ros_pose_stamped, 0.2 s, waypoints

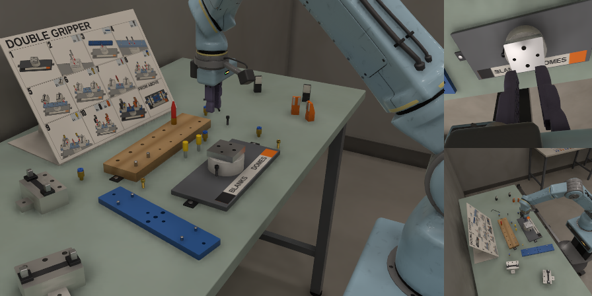R 566 -200 155, 0 0 -100, 0 -100 0, 18. Base. Camera 94 651 549, 41 -79 -45, -88 -47 2
pose: {position: {x: 0.5655, y: -0.1997, z: 0.1551}, orientation: {x: -1.000, y: 0.000, z: 0.002, w: 0.000}}
gripper: {position: 0.0178}
base: {forward: 0.0000, left: 0.0000, turn_left: 0.000}

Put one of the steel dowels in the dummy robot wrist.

pose: {position: {x: 0.6201, y: -0.1716, z: 0.1396}, orientation: {x: -1.000, y: 0.000, z: 0.000, w: -0.001}}
